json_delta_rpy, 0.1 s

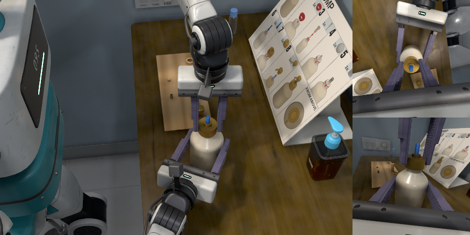R 455 85 71, 45 87 -17, 89 -46 0, 79. L 450 75 142, 0 0 -100, -99 13 0, 42. Base. Camera 326 -552 926, 5 64 -76, 99 -11 -2

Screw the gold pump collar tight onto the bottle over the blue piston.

{"right": {"grip": 0.57}, "left": {"rotation": {"roll": 0.0, "pitch": 0.0, "yaw": -8.0}, "grip": 0.28}}
